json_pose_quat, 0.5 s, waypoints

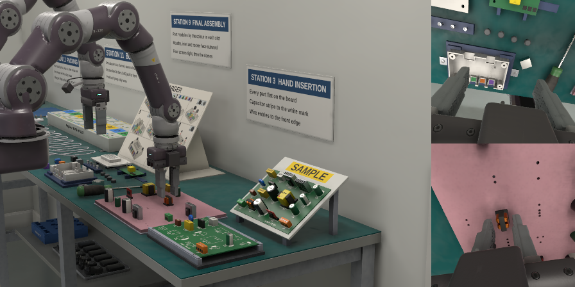R 465 -103 37, 0 0 -100, -100 0 0, 28. L 418 291 155, 0 0 -100, 0 -100 0, 94. Base. Camera -356 -1762 555, 49 84 -21, 86 -51 -1
{"right": {"position": [0.465, -0.103, 0.037], "rotation": [0.001, 0.708, -0.706, 0.000], "gripper": 0.028}, "left": {"position": [0.418, 0.291, 0.155], "rotation": [0.000, 1.000, 0.000, -0.001], "gripper": 0.094}, "base": [0.000, 0.000, 0.000]}

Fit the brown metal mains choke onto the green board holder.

{"right": {"position": [0.466, -0.103, 0.021], "rotation": [0.002, 0.707, -0.707, 0.000]}, "left": {"position": [0.418, 0.291, 0.154]}}
